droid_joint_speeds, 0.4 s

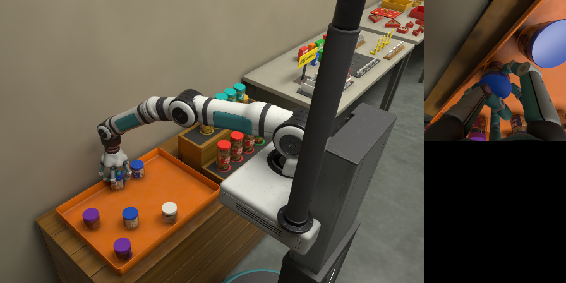R joints -14 88 38 0 54 -155, 747 169 64, 0 0 -100, -98 20 0, 49, tips 0 28 100, 33 -12 148, 21 28 147, -21 28 146, -33 -11 148. Torso joints 781. Base. Camera -273 795 1141, 50 -62 -61, -76 -65 4

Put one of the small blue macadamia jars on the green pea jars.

[0.01, -0.49, 0.51, -0.01, -0.03, 0.17, 0.79, 0.000, 0.000, 0.000, 0.000, 0.000, 0.000, 0.000, 0.000, 0.000, 0.000, 0.000, 0.000, 0.000, 0.000, 0.000, 0.000, 0.000, 0.000, 0.000]
